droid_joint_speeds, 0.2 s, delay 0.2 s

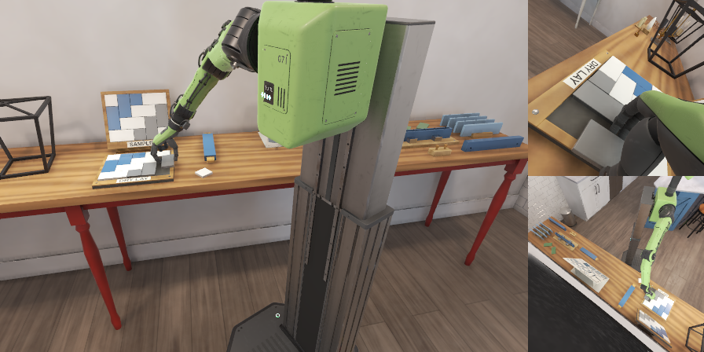R joints -53 67 49 28 86, 130 -698 32, -4 2 -100, 92 -38 -5, 45, tips 14 14 124, 23 74 125, 6 74 126, -10 44 56. Torso joints 795. Base. Camera 480 447 628, -51 -69 -51, -81 59 2

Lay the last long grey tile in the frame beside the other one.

[0.00, 0.00, 0.00, 0.00, 0.00, 0.68, 0.000, 0.000, 0.000, 0.000, 0.000, 0.000, 0.000, 0.000, 0.000, 0.000, 0.000, 0.000, 0.000, 0.000, 0.000, 0.00]
